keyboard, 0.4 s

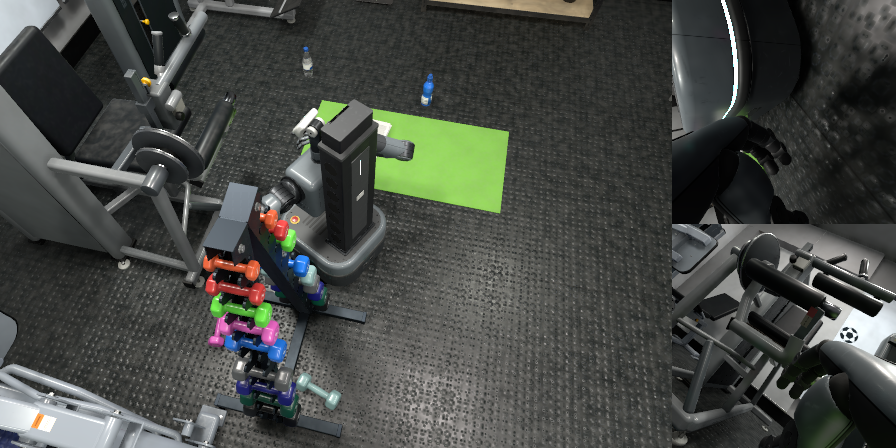R -235 1878 1571, -77 63 -11, -62 -78 -9, 52, tips 17 12 123, 27 81 125, 6 81 124, -22 144 97. L -517 2058 1259, -27 66 70, -95 -32 -6, 51, tips 17 -13 123, 27 -81 125, 6 -81 124, -13 -40 66. Base. Camera 2234, -3 86 51, 100 4 0

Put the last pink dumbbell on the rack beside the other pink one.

L> a23 f35 s81 k6 q4 j2
